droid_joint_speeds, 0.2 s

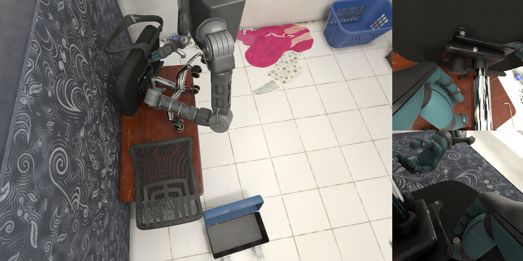R joints -21 44 -60 115 -108 -57 83, 292 -107 687, 88 -11 -46, 42 61 67, 11, tips 15 28 125, 15 65 125, 7 44 74, -10 40 66. L joints 2 41 -35 115 64 -73 33, 288 93 667, -69 -38 -62, -73 42 55, 22, tips 15 -29 124, 21 -66 126, 4 -66 125, -12 -66 122. Torso joints 243. Base. Camera 322 794 1839, -12 -32 -94, -95 32 1

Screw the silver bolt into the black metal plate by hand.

[-0.47, -0.29, 0.55, 0.60, 1.51, 0.59, -2.27, 0.88, 0.000, 0.000, 0.000, 0.000, 0.000, 0.000, 0.000, 0.000, 0.000, 0.000, 0.000, 0.000, 0.01, 0.00, 0.00, -0.01, 0.01, 0.00, -0.01, 0.77, 0.000, 0.000, 0.000, 0.000, 0.000, 0.000, 0.000, 0.000, 0.000, 0.000, 0.000, 0.000, 0.001, 0.000, 0.000, 0.00]
